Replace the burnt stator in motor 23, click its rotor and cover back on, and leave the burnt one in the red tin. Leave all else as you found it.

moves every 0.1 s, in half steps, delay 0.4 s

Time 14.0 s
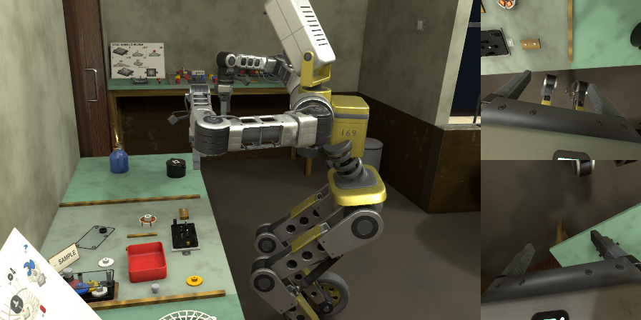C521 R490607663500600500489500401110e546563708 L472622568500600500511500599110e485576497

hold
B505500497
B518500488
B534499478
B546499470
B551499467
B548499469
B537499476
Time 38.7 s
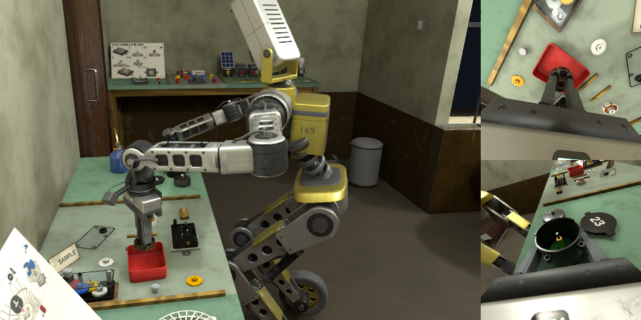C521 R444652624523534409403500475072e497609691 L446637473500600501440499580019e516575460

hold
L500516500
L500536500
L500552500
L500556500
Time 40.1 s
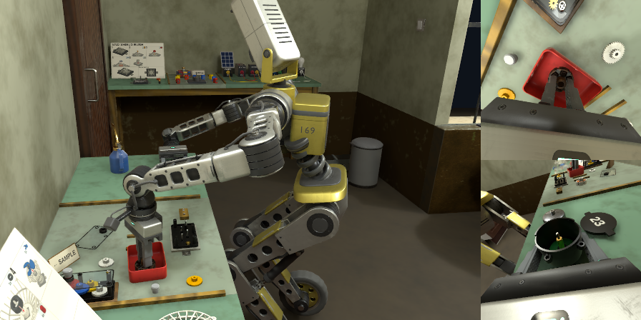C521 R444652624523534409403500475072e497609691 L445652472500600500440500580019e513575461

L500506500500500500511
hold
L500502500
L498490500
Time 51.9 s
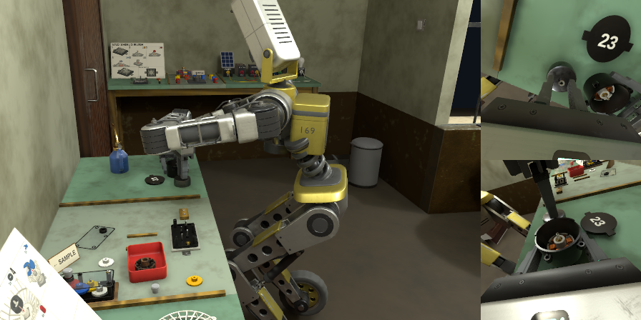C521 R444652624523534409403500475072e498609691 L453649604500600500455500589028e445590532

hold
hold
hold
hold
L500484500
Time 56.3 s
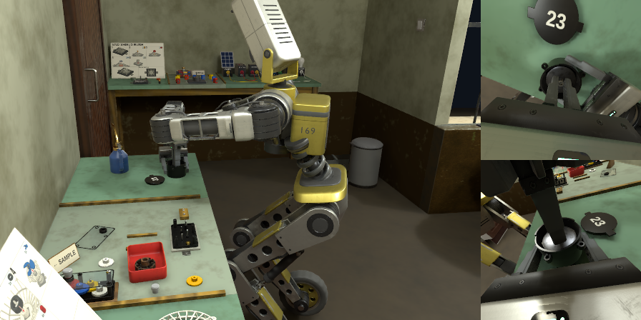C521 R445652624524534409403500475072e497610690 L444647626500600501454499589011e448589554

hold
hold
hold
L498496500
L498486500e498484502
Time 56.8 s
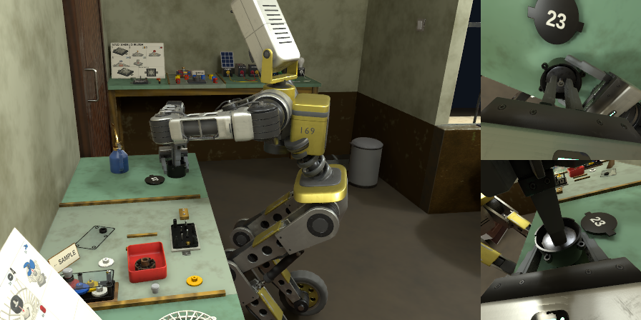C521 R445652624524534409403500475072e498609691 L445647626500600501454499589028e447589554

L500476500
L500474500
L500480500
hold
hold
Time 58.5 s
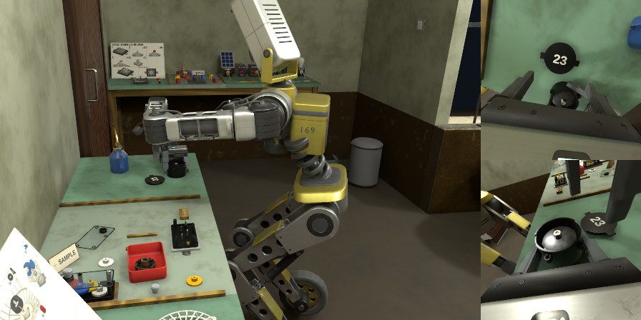C521 R445652624524534409403500475072e497609690 L432641613500600501455499589100e445585542

hold
hold
hold
hold
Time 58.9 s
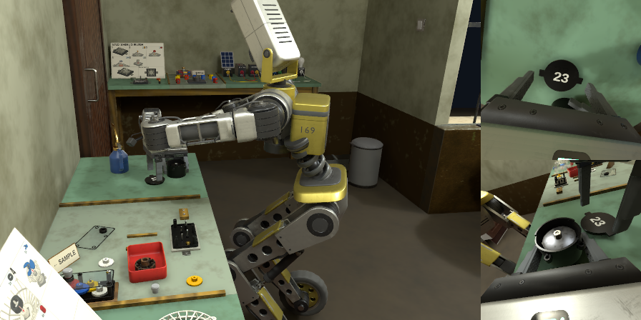C521 R445652624524534409403500475072e497609690 L427651608500600501455500589100e445590539

L500512502e500498502
L500522502
L500524500
L500522500
L500514500
hold
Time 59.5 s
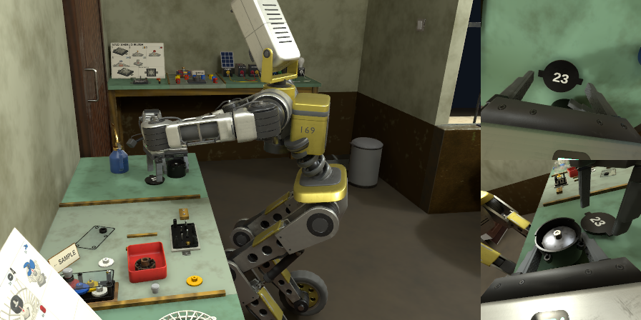C521 R445652624524534409403500475072e497609690 L427651609500600501455499589100e445590539

hold
L500500500500498500478
hold
hold
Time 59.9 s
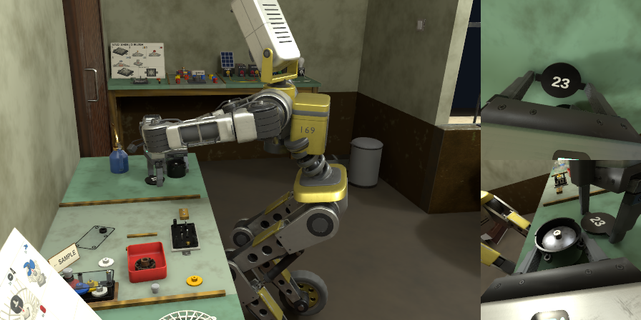C521 R444652624524534409403500475072e497609690 L427656609500600501455500589100e446592539

hold
hold
hold
L500484500
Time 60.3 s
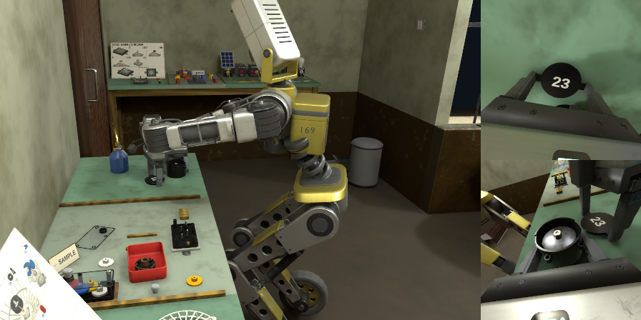C521 R444652624524534409403500475072e497609690 L427656609500600501454500589091e446592539

L500464500
L502438502
L508426508
L532438530
L555464553e501478548
L565486565
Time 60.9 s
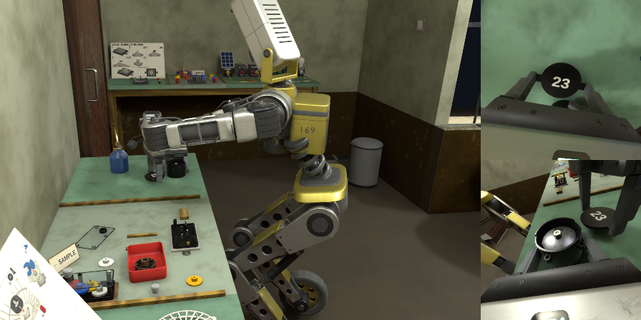C521 R444652624524534409403500475072e497609690 L427651609500600501454499589091e445590539

L561498561
L551504547
L534504534
L517502517
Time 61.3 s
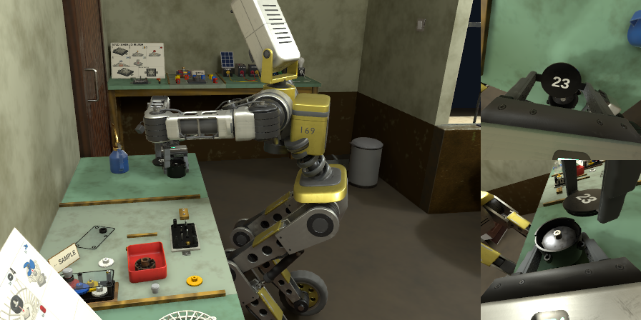C521 R444652624524534409403500475072e497609691 L435640617500600500454500589091e445585543

hold
hold
hold
hold
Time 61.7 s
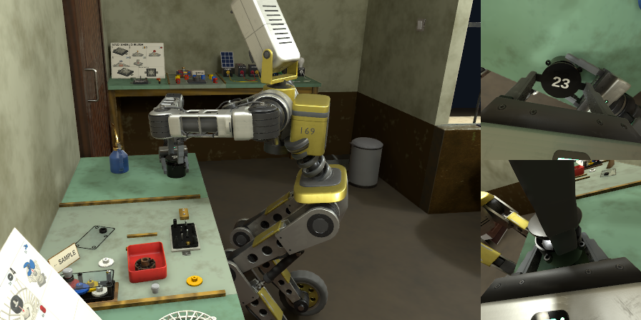C521 R444652624523534409403500475072e498610691 L445640626500600500454500589091e447585553

L500508502504500492500
L500516502507500484500
L500518500507500488500
L500514498
L498508498
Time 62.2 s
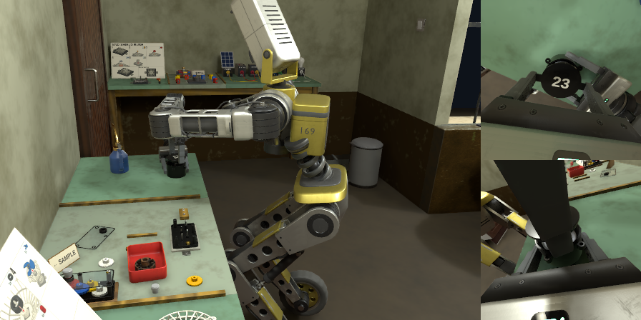C521 R444652624523534409403500475072e498610691 L445640626501600501454500589091e447585554

L494504496
L494504498498500502500
R500502500 L494504500496500504500
L494504502496500506500
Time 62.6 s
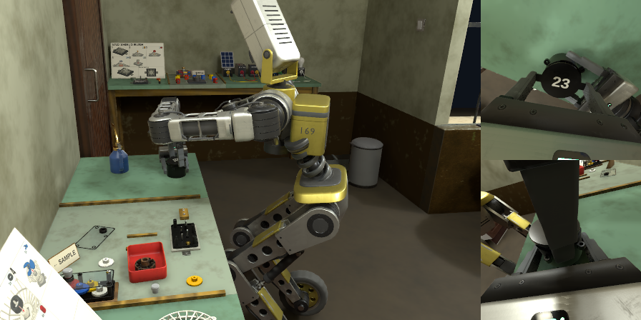C521 R444652624523534409403500475072e498610691 L445643626508600505454499589091e447588552

L492504504496500508500
L496506502497500510500
L500510500497500510500
L502516500
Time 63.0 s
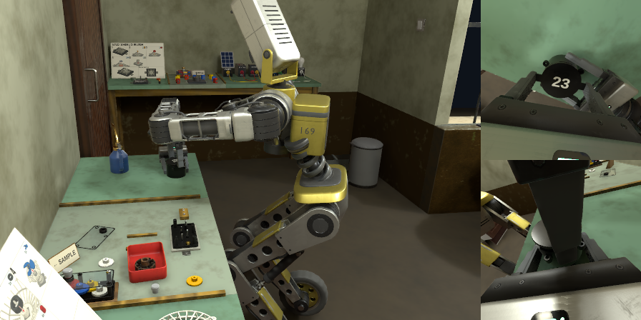C521 R444652624523534409403500475072e498610691 L444644626506600503454500589091e447588552

L502524500
L502532500
L502540500
L502542500
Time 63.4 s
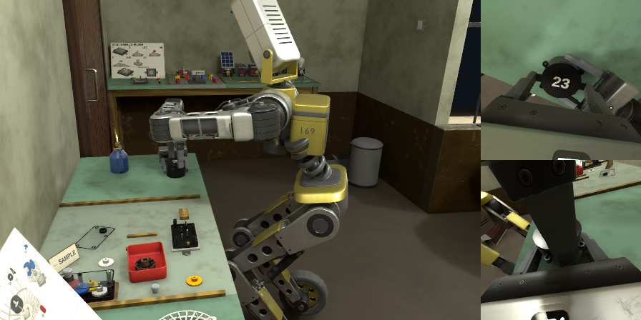C521 R444652624523534409403500476072e497610691 L444645626500600501455499589091e447588554

L502540500
L502524500
L502510500e500498498
L502506500
hold
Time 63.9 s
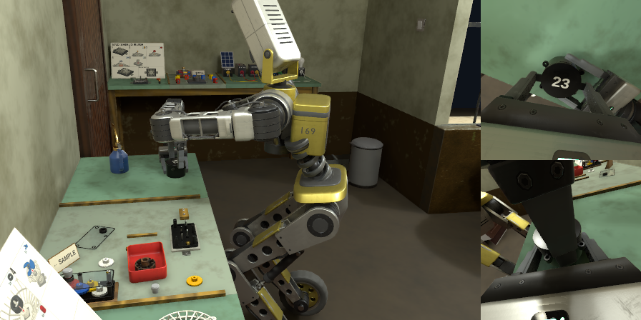C521 R444652624523534409403500476072e497610690 L444645626500600501455499589091e447588554

hold
R500500500500500500500 L500500500
hold
hold
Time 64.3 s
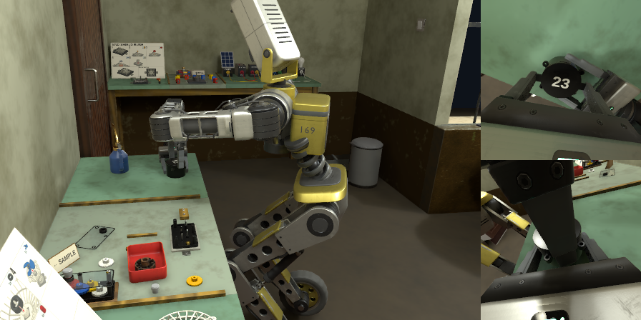C521 R444652624523534409403500476072e497609690 L444645626500600501455499589091e447587554

hold
R500500500500500500521 L500500500500500500510
L500500500500500500509
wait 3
R499496510 L500490500
R495492526 L502476500
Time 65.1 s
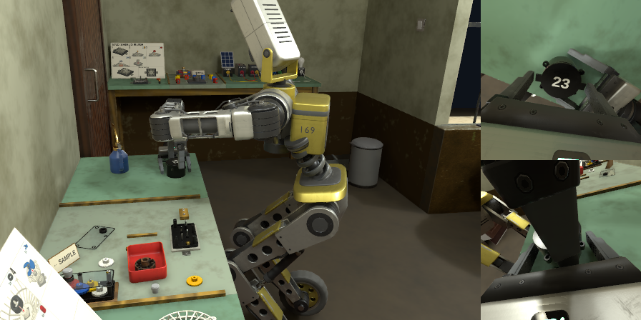C521 R444652624523534409403500476093e498609690 L444645626500600501455499589100e447587554

R489482549 L510452495
R483474565 L520432491
R482462571 L535426486
R483454565 L549434481
R487458551 L547450482
R492470536 L533466484
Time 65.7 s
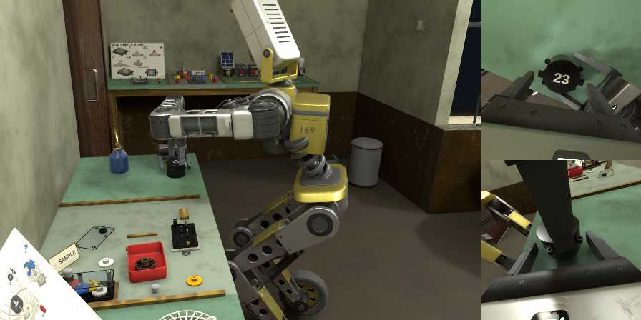C521 R443651630523534409403500476093e498608691 L445640626500600501454499589100e447585553

R495484520 L518482493
L508494498
hold
hold
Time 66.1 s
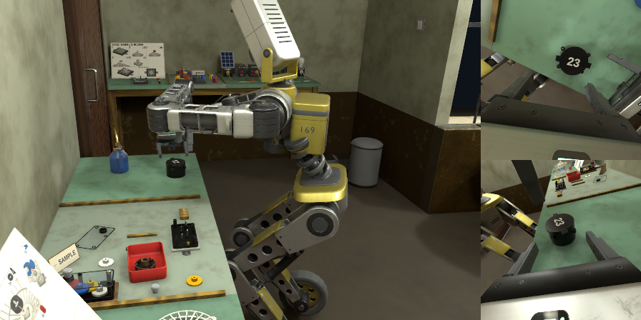C521 R440643642523534409403500476093e496603693 L453627623500600501455499589100e446579551

hold
hold
hold
hold
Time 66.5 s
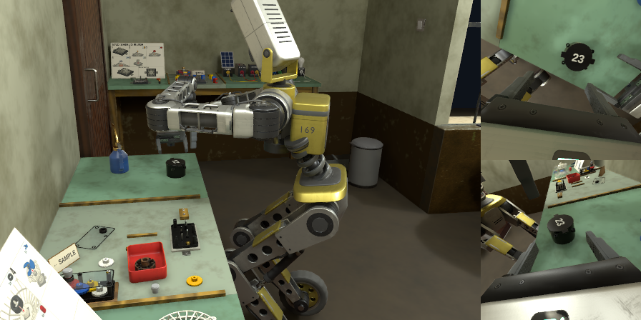C521 R439640646523534409403500476093e496602693 L456623621500600501455499589100e446578550

hold
hold
hold
hold
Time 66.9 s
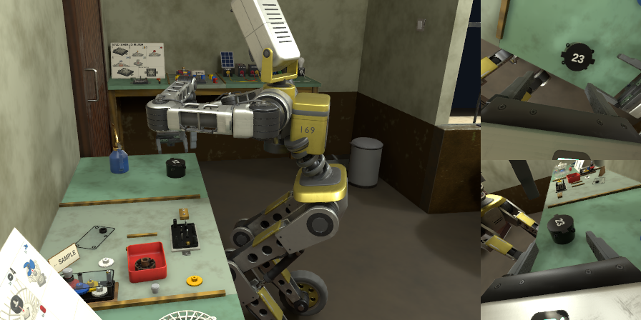C521 R439640646523534409403500476093e496602693 L456623621500600501455499589100e446578550

hold
hold
hold
hold
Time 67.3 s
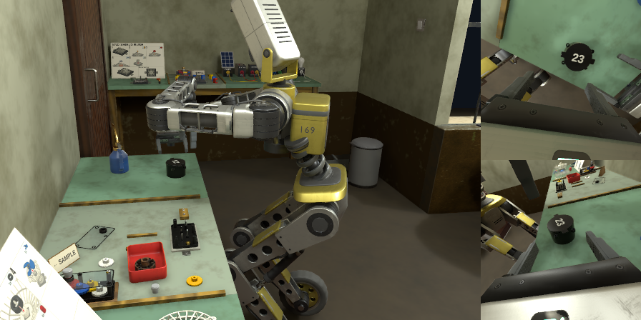C521 R439640646523534409403500476093e496602693 L456623621500600501455499589100e446578550

done
